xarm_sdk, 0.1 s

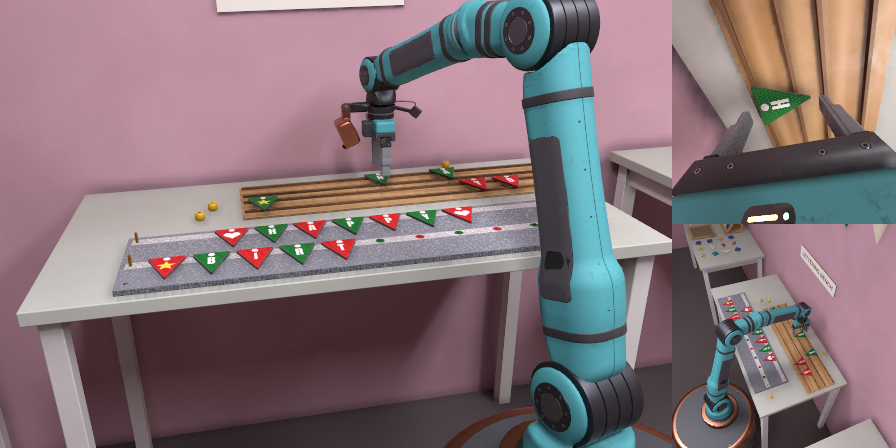R 761 22 53, 0 0 -100, -97 25 0, 93. Camera -554 694 499, 86 -36 -38, -39 -92 -3
arm.set_servo_cartesian([760.7, 21.8, 52.9, 179.9, -0.1, -104.3])
arm.set_gripper_position(718)

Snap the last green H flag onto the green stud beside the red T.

arm.set_servo_cartesian([760.9, 22.1, 31.1, 179.9, -0.1, -104.3])
